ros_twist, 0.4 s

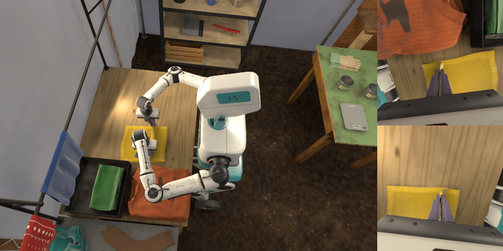R 422 -143 872, -14 0 -99, -99 3 14, 5. L 413 55 872, -14 0 -99, 99 -3 -14, 5. Base. Camera 236 578 2304, -2 -46 -89, -100 -6 6

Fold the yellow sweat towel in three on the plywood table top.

right_twist: {linear: {x: 0.008, y: 0.000, z: -0.061}, angular: {x: 0.00, y: 0.22, z: 0.00}}
right_gripper: {position: 0.005}
left_twist: {linear: {x: 0.013, y: 0.004, z: -0.058}, angular: {x: 0.02, y: 0.22, z: -0.02}}
left_gripper: {position: 0.005}
cmd_vel: {linear: {x: 0.000, y: 0.000}, angular: {z: 0.000}}
